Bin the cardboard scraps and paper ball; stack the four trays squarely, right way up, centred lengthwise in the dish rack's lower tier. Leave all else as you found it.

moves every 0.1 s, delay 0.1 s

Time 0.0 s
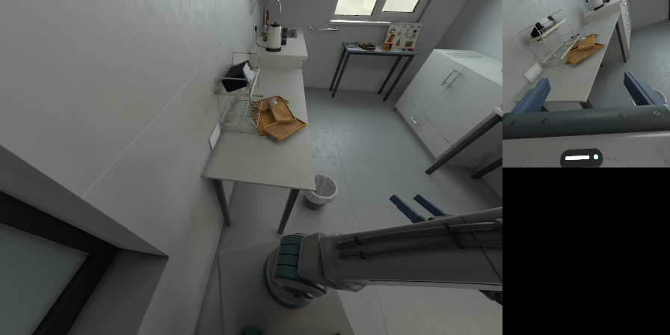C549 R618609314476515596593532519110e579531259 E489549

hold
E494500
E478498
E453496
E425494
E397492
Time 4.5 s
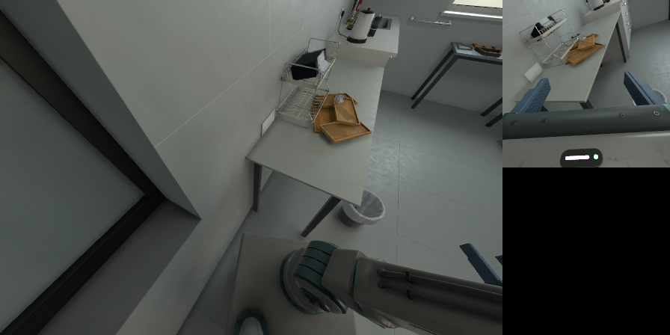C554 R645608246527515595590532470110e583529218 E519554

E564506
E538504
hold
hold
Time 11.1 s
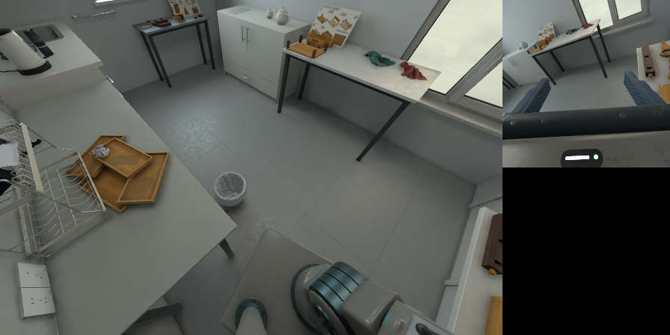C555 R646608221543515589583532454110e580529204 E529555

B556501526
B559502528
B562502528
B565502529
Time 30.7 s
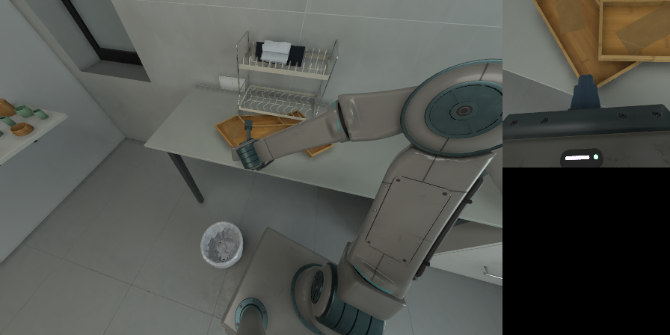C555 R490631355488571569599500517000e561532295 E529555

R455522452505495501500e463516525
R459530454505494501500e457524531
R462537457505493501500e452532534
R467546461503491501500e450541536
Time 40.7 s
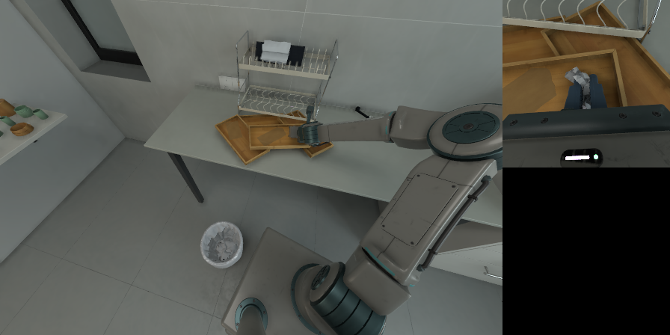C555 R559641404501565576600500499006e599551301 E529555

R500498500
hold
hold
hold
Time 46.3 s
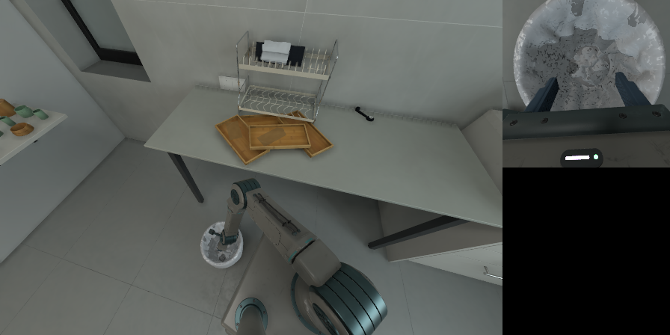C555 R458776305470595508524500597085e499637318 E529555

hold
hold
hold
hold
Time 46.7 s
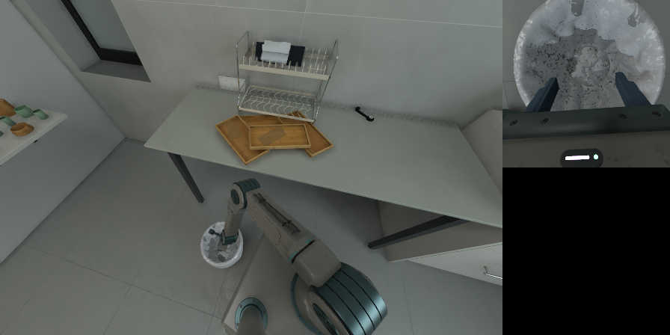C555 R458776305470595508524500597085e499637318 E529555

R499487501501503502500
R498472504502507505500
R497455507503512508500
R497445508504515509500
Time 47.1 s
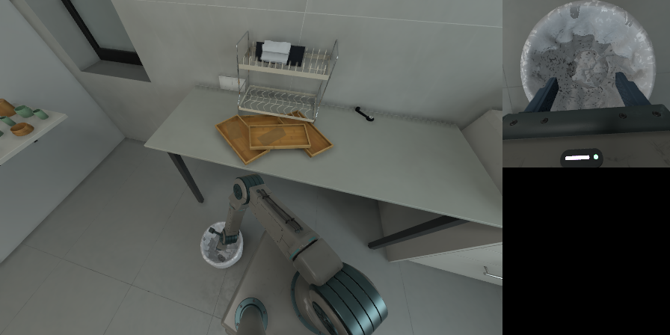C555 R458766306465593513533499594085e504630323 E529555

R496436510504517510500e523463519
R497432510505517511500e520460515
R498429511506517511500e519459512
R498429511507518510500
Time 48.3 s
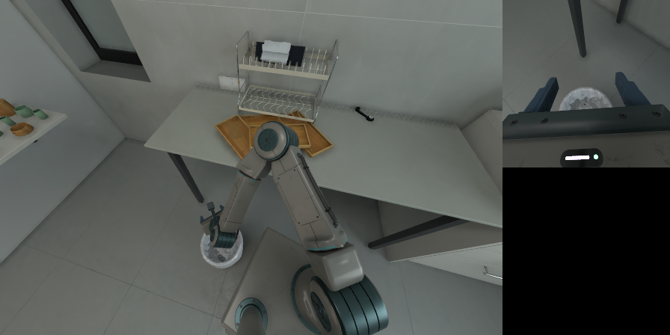C555 R459680320465568564588500547085e521575325 E529555

R514433518504518502500
R518434521503518501500
R522438525501519500500
R526442529499519499500
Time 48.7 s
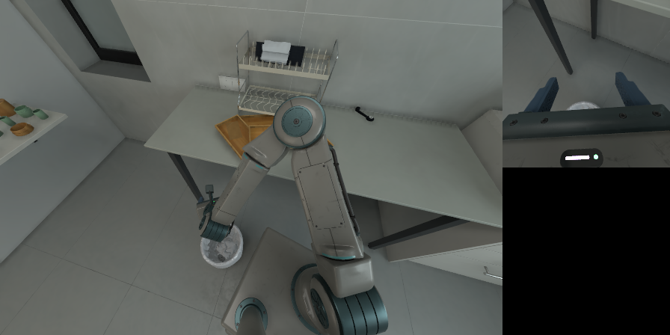C555 R466652329482565574597500523085e532553315 E529555

R531451536497520499500e540464475
R535459542495521500500e539475481
R539470548493522500500e534485488
R541478551494523500500e528493495
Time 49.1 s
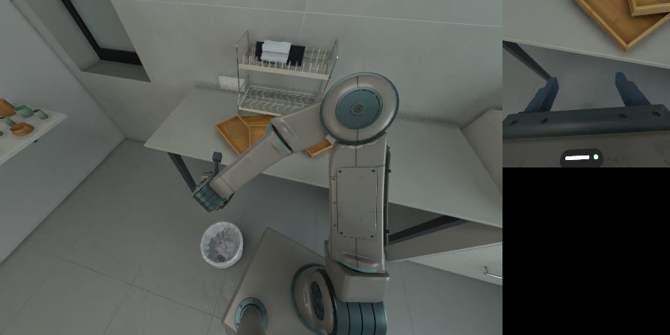C555 R483634348507571570599500489085e548541307 E529555

R542485553495524501500e522502502
R543490554497524501500e517507507
R545492554498524500500e512510510
R545494553500525500500e508513513
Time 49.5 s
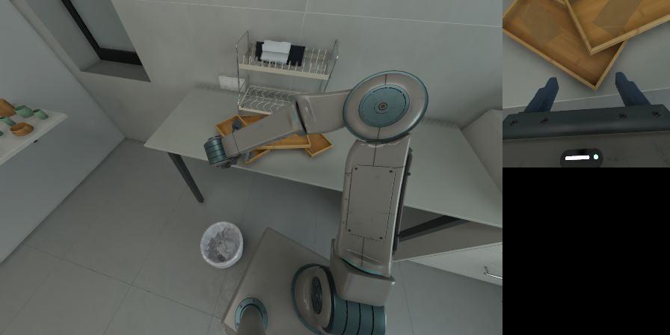C555 R501629371530575560590500456085e556543309 E529555

R545494550501525500500e505514514
R543494546503525500500e502515515
R541494542504525500500
R539497537505524501500
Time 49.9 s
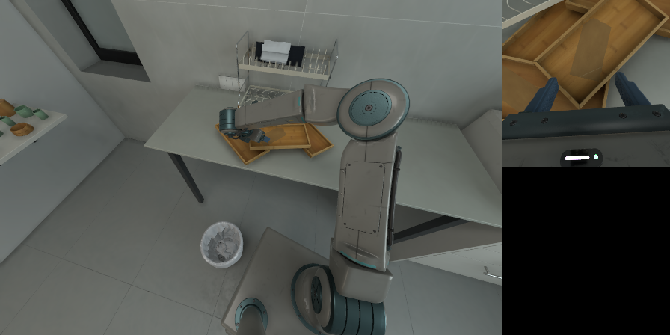C555 R517628387547573549571502430085e557549315 E529555

R535505532505519501500
R529513526504513500500
R520520518502507500500
R512520510
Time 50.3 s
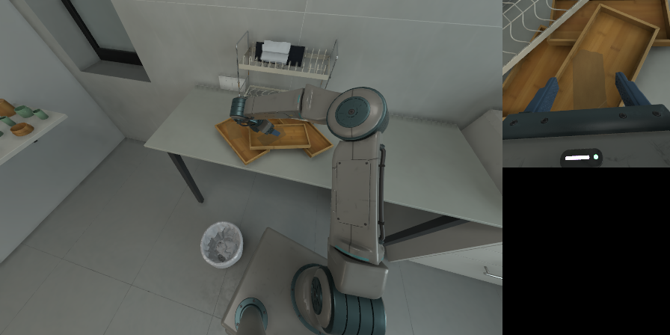C555 R530633399556572542555506416085e557556320 E529555

R506512504
hold
R500500500
hold
hold
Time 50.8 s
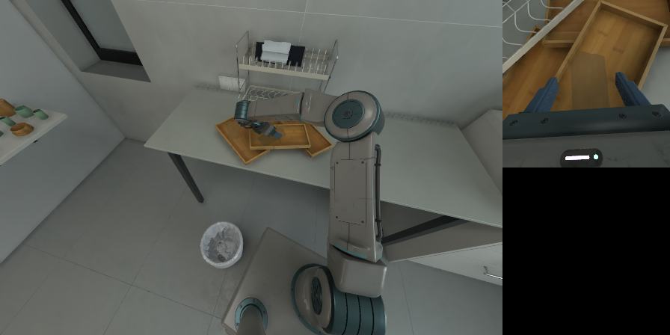C555 R531636400556571542555506417085e558558321 E529555

R500502499
R500504499501501499500
R501505499
R501504498501500500500
R501504498501500500500
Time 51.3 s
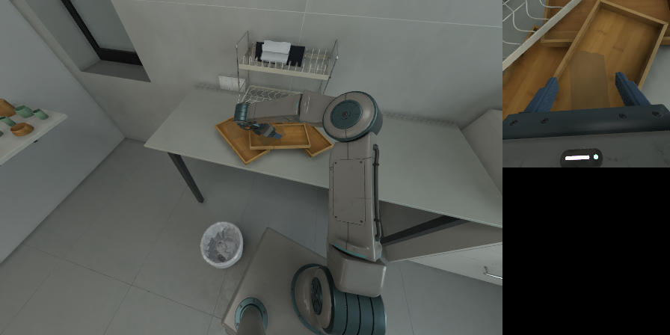C555 R531637399557570543554507416085e558558322 E529555

R501504499
R500506500
R500505500501500500500
R500505500
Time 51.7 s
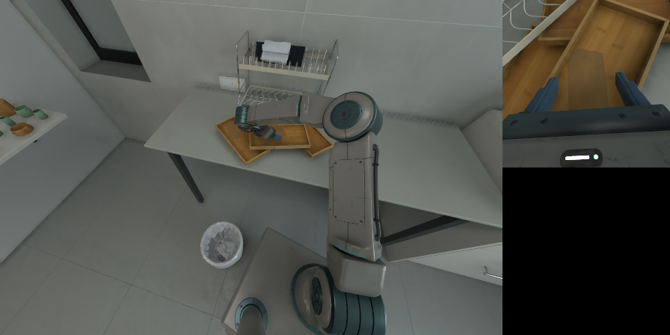C555 R531639399557570543554508416085e557559322 E529555

R500506500
R501506500e502506504
R500506500
R500505501
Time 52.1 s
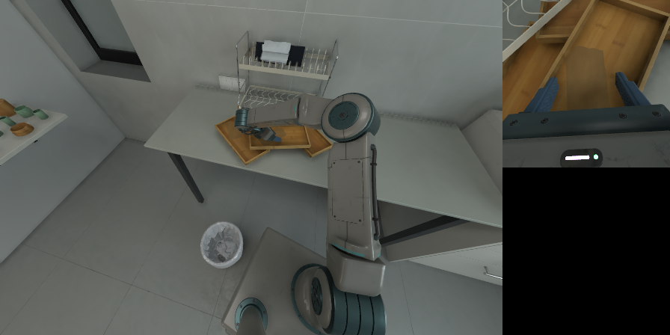C555 R531642399557570543554508416085e558561323 E529555

R500505501
R500505500
R500500500
hold
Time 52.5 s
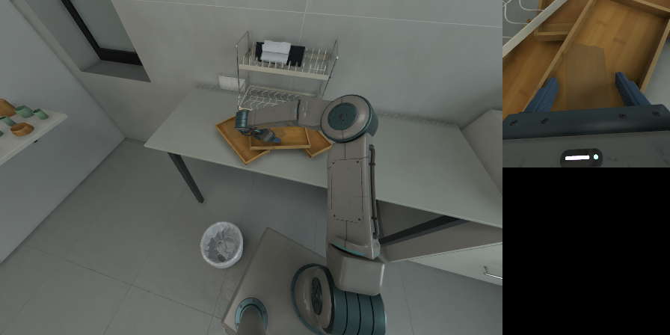C555 R531643399557569544554508416085e557561324 E529555

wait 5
R501501500
hold
hold
R500502500
hold
R500502500500500501500
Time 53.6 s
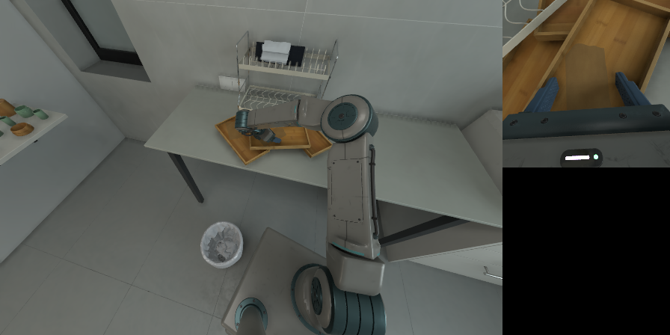C555 R531643399557569544554508416085e557561324 E529555

hold
hold
R500502500500500500460
R500502499500500500460
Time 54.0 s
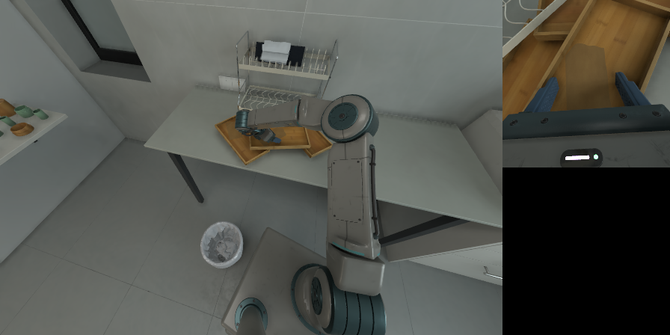C555 R531643399557570544554508416076e558561324 E529555

R499502499500500500460
R499502500500500500490
R499502500500500500490
R498502500500500501490
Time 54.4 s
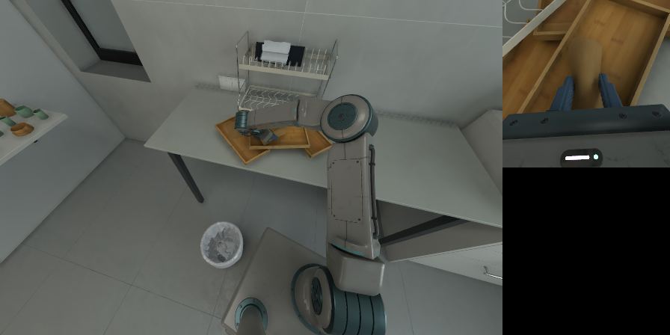C555 R531643399557569544554508416035e557561324 E529555

R499502500500500501490
R499502500500500501490
R499502500500500500490
R499502500500500500491
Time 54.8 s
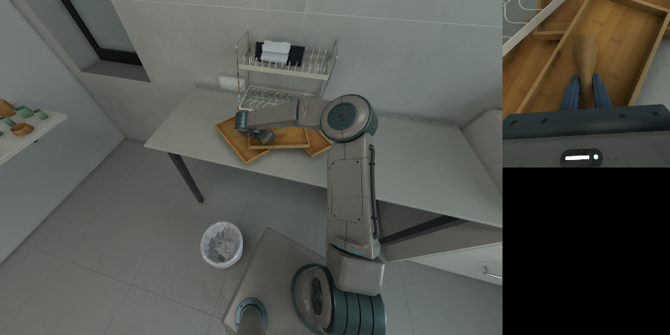C555 R531643399557569544554509416009e557561324 E529555

R499502501500500501492
hold
hold
hold
R497489498
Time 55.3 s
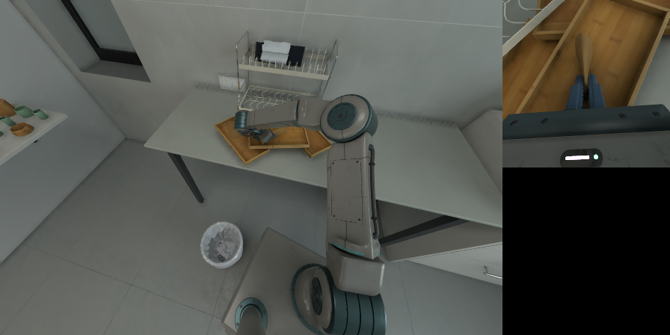C555 R531643399557570544554509416006e557561324 E529555

R493476495500499500500
R488464490499497500495
R483464485498495500500
R476476478497488499500
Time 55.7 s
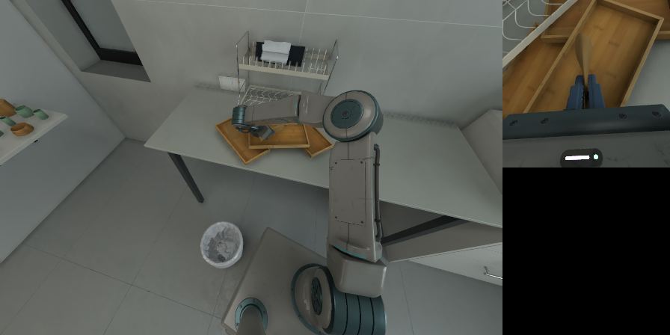C555 R527633396556570545556508418002e556554318 E529555

R469490471495481498500e501483486
R464500465494477498500e502485487
R461504461495475498500e501485487
R457506455497474499500e498485486
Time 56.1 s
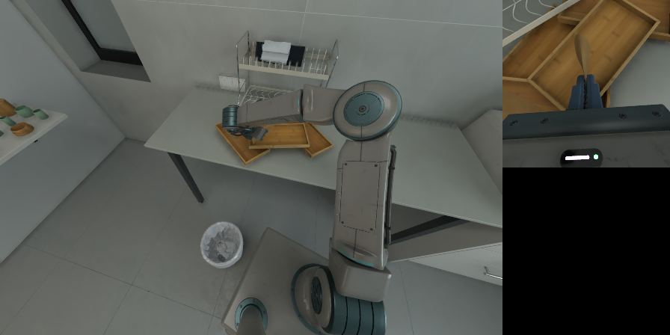C555 R511629381541572555579501439002e557547313 E529555

R455506449498474500500e496485485
R454506446499475500500e492486486
R454507444500475500500e488489489
R455510445503475499500e483493492
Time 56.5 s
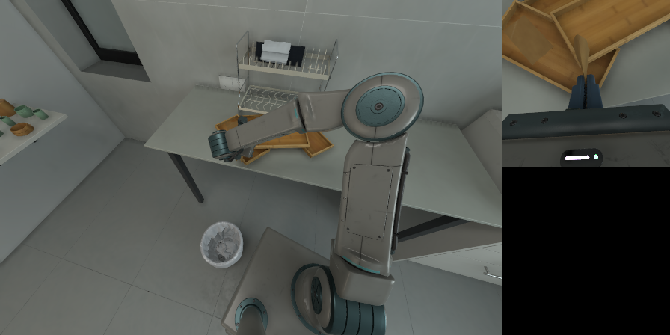C555 R492632359519573566596500472002e553541307 E529555

R456514445505476499500e478498497
R457522447506476500500e471507505
R459531451506477500500e465516513
R463543458505478501500e460528521
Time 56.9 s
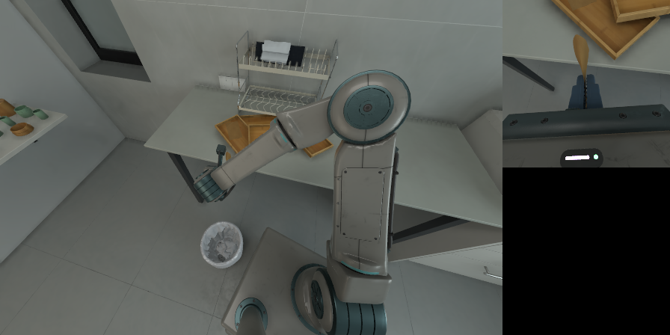C555 R476638340499567574600500502002e541543309 E529555

R467552464503479501500e459540527
R473560470501480500500
R478564475499481500500
R483567479497482499500
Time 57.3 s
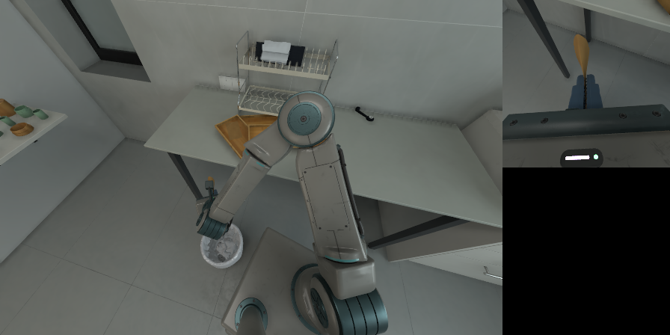C555 R463661325477565573595499531002e524562319 E529555

R487569482495482498500
R489571485494482497500
R492572486493482496500
R494572487493482495500
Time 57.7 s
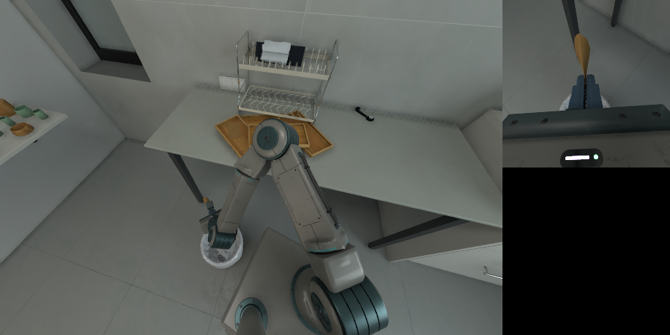C555 R457694317460571558582499557002e517586328 E529555

R496571488493482494500
R498572489492482493500e496547506
R500572490492482492500e492543501
R501572490492482491500
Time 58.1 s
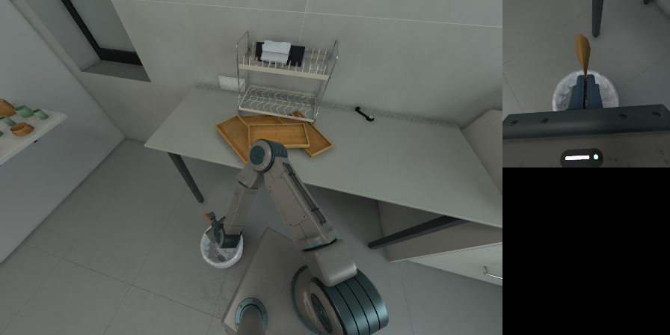C555 R456721312456579541567499574002e514606330 E529555

R502572490493482490500
R503572491494482490500e483541490
R504570491494482489500
R504566491494483489500
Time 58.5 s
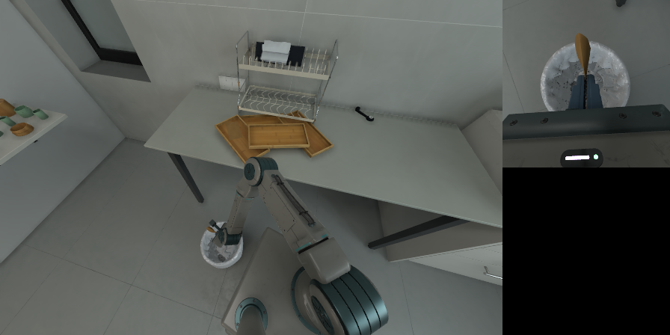C555 R457751308459589522546499589002e507624326 E529555

R505559492495485490500
R504545494497488492500
R503531496498491494500
R501515498
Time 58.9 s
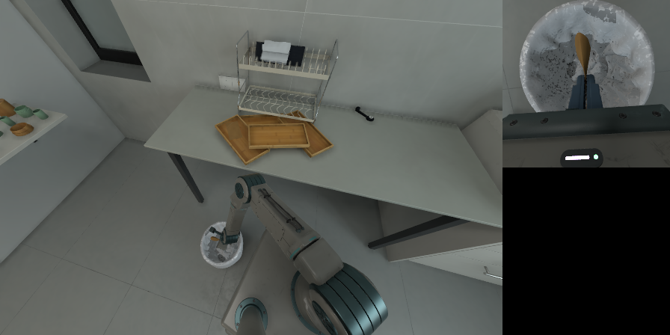C555 R458773305468594509527500596002e500636319 E529555

R501505500
hold
hold
R500499499500500500540
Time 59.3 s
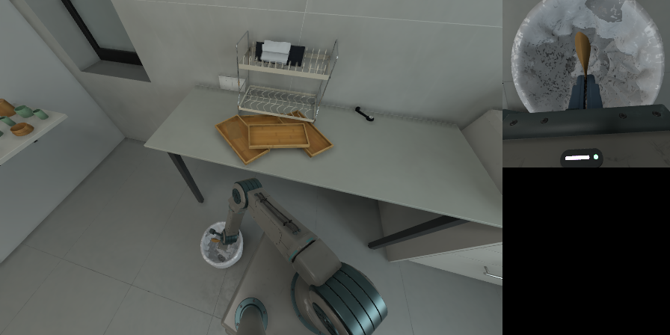C555 R459776305470595508525500597002e500637318 E529555

R500499500500500500540
R499500500500500500540
R500500500500500500529
hold
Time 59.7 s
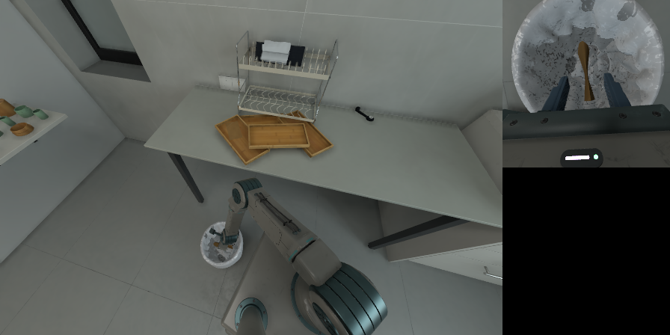C555 R459776305470595508525500597070e500637318 E529555

hold
hold
hold
hold
R499487502501503502516e503490505
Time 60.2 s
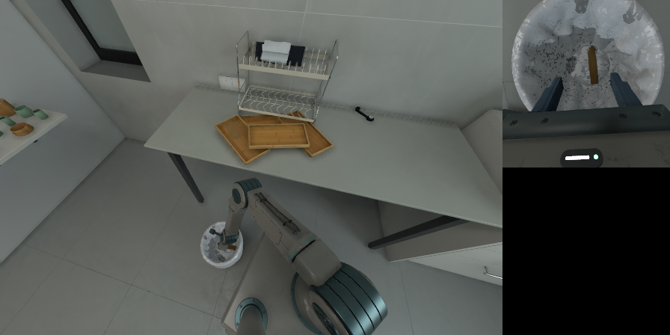C555 R459776305470595508525500597070e500637318 E529555

R498472503502507505500e509479512
R496454505503511508500
R496444506504514509500
R495434509505516510500
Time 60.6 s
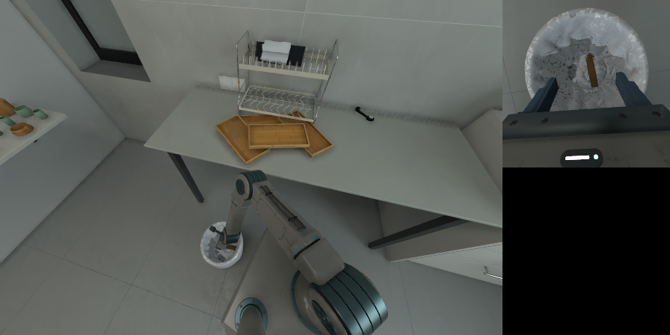C555 R457756307462590518541499591086e506626325 E529555

R496431509505517511500e522459516
R497429510506518511500e519459512
R498429510507518510500
R499429511507517509500e513459504
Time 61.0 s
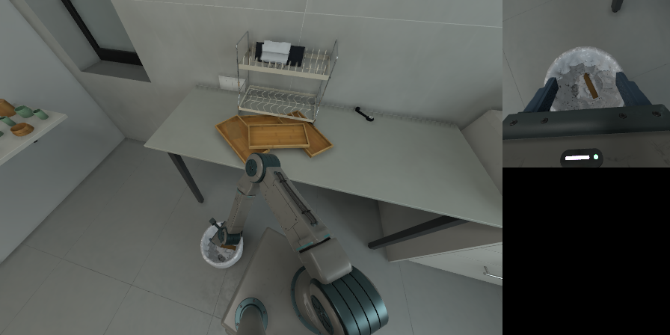C555 R456730311456583534560499580086e514610330 E529555

R500429512507517509500e508456499
R501429512507517508500
R502429512507517507500
R503429513507517505500
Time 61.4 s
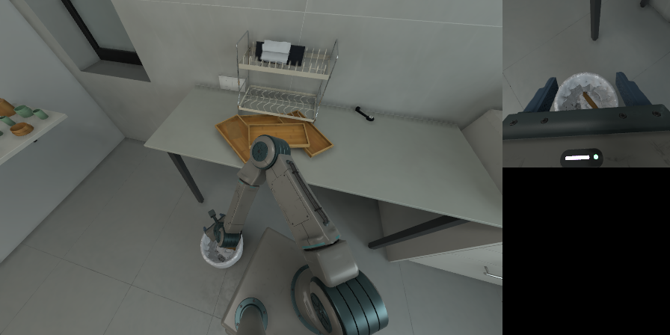C555 R457700316457574552578500563086e518590329 E529555

R505430514507516504500
R506430515507515504500e510445482
R508431516506515503500
R510431518504514502500
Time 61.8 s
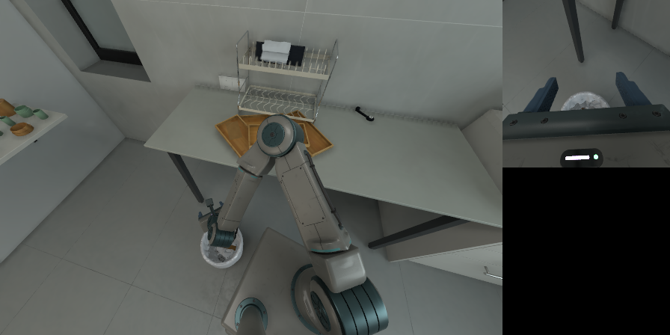C555 R460668322468566568591500542086e523568322 E529555

R512433522502513501500
R514437528500511500500
R515443534499509499500
R516452543497507499500e543464474
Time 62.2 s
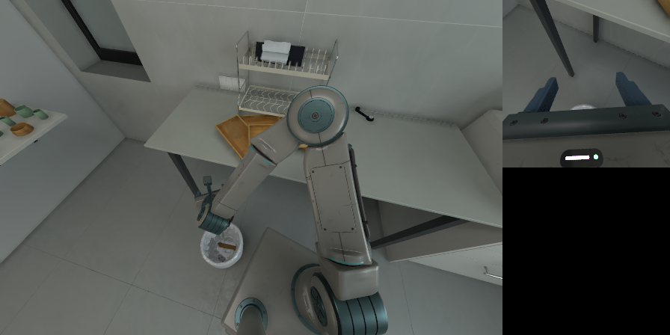C555 R465645333478565572596500530086e538545310 E529555

R517462552495504498500e542477482
R516474560494501498500e536491493
R514482565495500499500e528501502
R512489567e521510511
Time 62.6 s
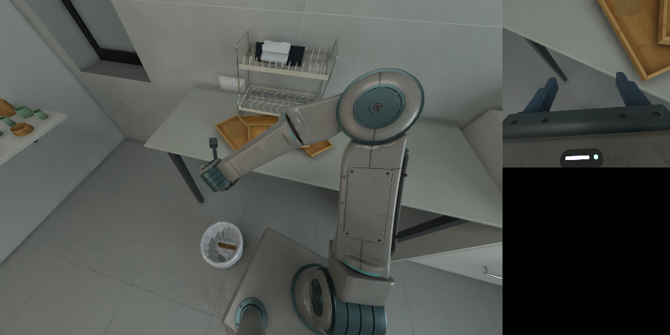C555 R471633357482571568597500526086e553540306 E529555

R512493568499499500500
R512495568501499500500
R513496569502500500500
R513496568504501501500
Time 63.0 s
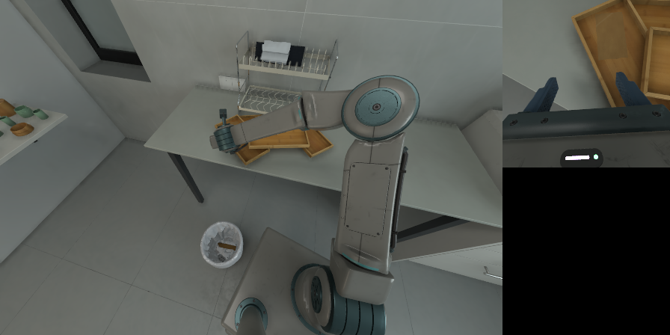C555 R477630385482572567596500527086e558547313 E529555

R514497567505501501500e504525521
R510505558505501500500e501528522
R506515547504501500500
R500521530
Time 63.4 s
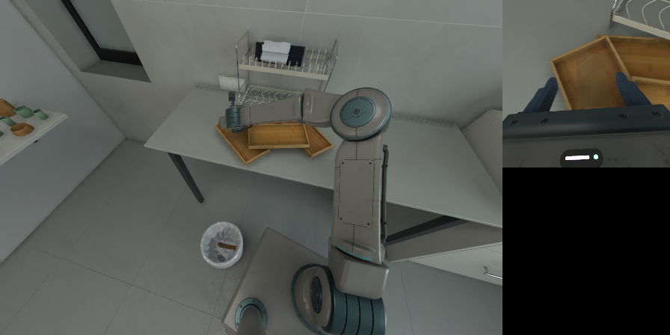C555 R481632410482568571597499525086e558558322 E529555

R498520517
R497513506
R498506502
hold
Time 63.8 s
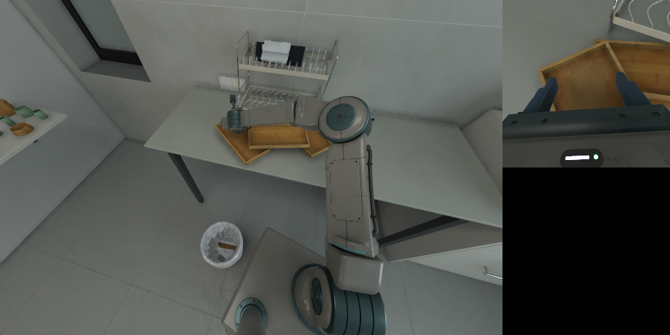C555 R481638414482567572597499525086e556563325 E529555

hold
R500501499
R501502499
R501504499
R501504499
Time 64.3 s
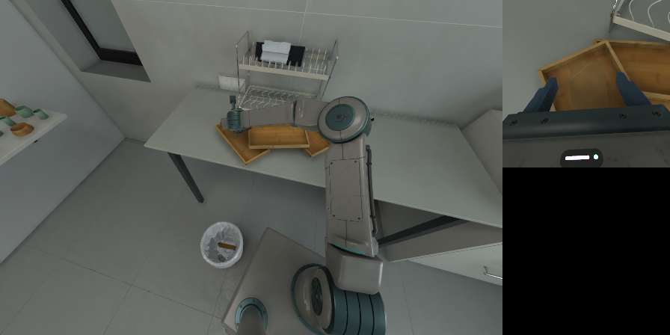C555 R481639414482567572597499525086e556564325 E529555

R500504498
R501504498
R501505499
R501504499500499500500
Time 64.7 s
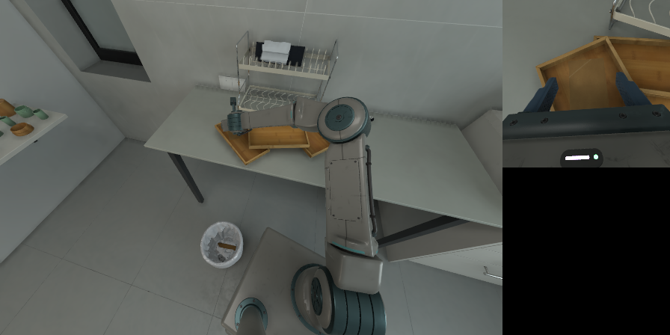C555 R481641414482567572597499525086e557564325 E529555

R500504499
R500505499
R500506500
R500506501
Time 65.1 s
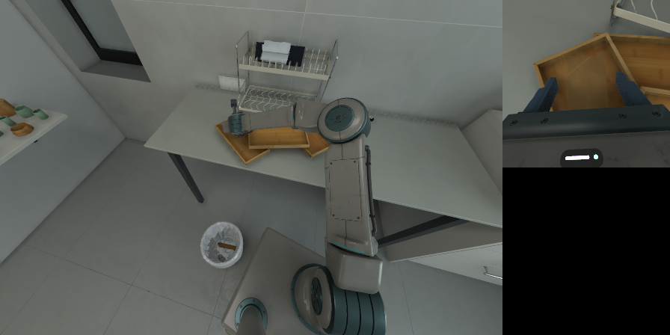C555 R481643413482567572597499526086e557565326 E529555

R500505501
R500505500
R500505500
R500505500
